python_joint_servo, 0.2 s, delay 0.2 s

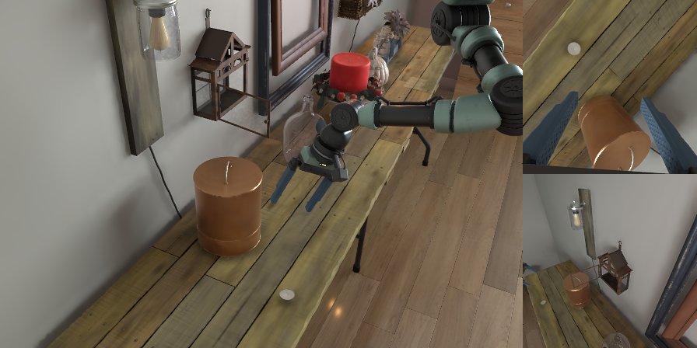R joints -93 83 112 124 -58 -55 44, 426 147 295, 41 -4 -91, 91 11 40, 80. Torso joints 788. Camera 599 1056 1004, -9 -82 -57, -100 10 2
arm.servo_j([-1.622, 1.451, 1.960, 2.158, -1.005, -0.955, 0.763])
arm.gripper.move(0.080)
torso.move(0.788)

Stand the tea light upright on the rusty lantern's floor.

arm.servo_j([-1.564, 1.369, 2.158, 2.105, -0.640, -0.956, 0.812])
